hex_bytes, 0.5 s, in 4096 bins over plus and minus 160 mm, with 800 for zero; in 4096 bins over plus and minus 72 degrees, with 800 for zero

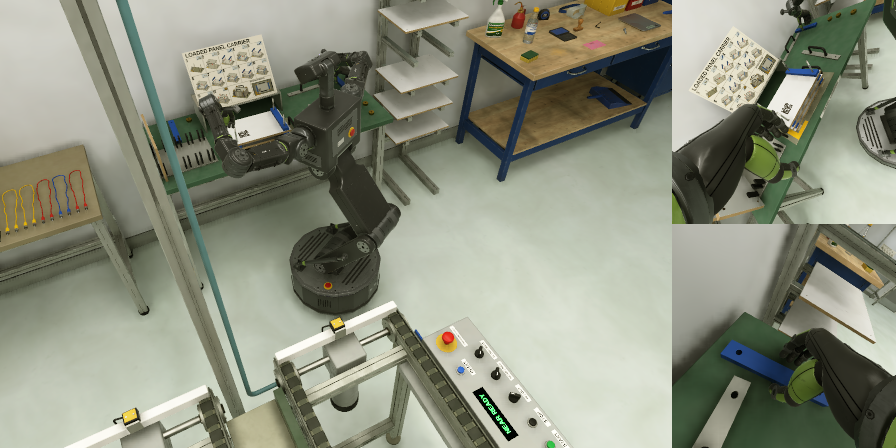R 9 1566 2631, -9 98 18, 88 -1 47, 45, tips 15 17 124, 21 77 125, 4 77 125, -12 78 122, -28 80 110. L -476 1275 1755, 0 100 0, -14 0 -99, 50, tips 15 -15 124, 21 -79 125, 4 -79 125, -12 -80 122, -28 -82 109. Base. Camera 2442, -1 73 68, 100 1 0

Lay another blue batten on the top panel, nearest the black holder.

7ED7F08678008008008648008008008008008007F47F77FE8008008008008008007FC7FF8018008008007C2800800800800800800800800800800800800800800800800800800
